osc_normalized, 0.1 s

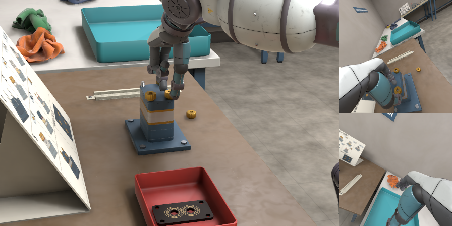R 545 -429 444, 0 0 -100, 100 0 0, 119, tips 21 -14 152, 30 130 154, 6 130 155. L 683 197 139, 0 1 -100, -37 93 1, 17, tips 22 -32 153, 23 -85 155, 9 -54 91. Camera 837 1342 585, -12 -91 -40, -99 13 1

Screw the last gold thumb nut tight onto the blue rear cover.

[0.000, 0.000, 0.000, 0.000, 0.000, 0.000, -1.00, 0.000, 0.000, 0.000, 0.000, 0.000, 0.000, 0.000, 0.000, 0.000, -0.012, -0.022, 0.069, 0.000, -0.001, 0.070, 0.70, 0.000, 0.000, 0.000, 0.000, 0.000, 0.000, 0.000, 0.000, 0.000]
